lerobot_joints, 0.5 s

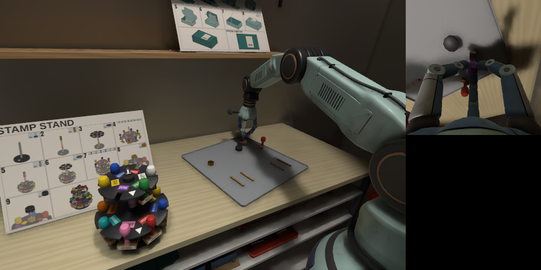R joints 29 60 51 3 61 36, 604 -336 79, 7 -3 -100, 40 -91 6, 19, tips 0 -19 145, 14 8 144, -15 9 144. Torso joints 308. Base. Camera 21 451 493, 69 -60 -41, -65 -76 3
{"j1.pos": 28.7, "j2.pos": 59.9, "j3.pos": 50.6, "j4.pos": 3.0, "j5.pos": 60.5, "j6.pos": 36.2, "grip.pos": 13, "thumb_x.pos": 0.0, "thumb_y.pos": -18.8, "thumb_z.pos": 145.2, "index_x.pos": 14.2, "index_y.pos": 8.4, "index_z.pos": 144.3, "middle_x.pos": -14.5, "middle_y.pos": 8.6, "middle_z.pos": 144.5, "t1.pos": 308.1, "forward.pos": 0.0, "left.pos": 0.0, "turn_left.pos": 0.0}

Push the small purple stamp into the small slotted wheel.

{"j1.pos": 22.5, "j2.pos": 43.8, "j3.pos": 74.7, "j4.pos": 1.8, "j5.pos": 52.9, "j6.pos": 34.9, "grip.pos": 3, "thumb_x.pos": 0.0, "thumb_y.pos": -11.1, "thumb_z.pos": 142.0, "index_x.pos": 4.8, "index_y.pos": 2.3, "index_z.pos": 139.5, "middle_x.pos": -4.7, "middle_y.pos": 2.6, "middle_z.pos": 139.5, "t1.pos": 308.1, "forward.pos": 0.0, "left.pos": 0.0, "turn_left.pos": 0.0}
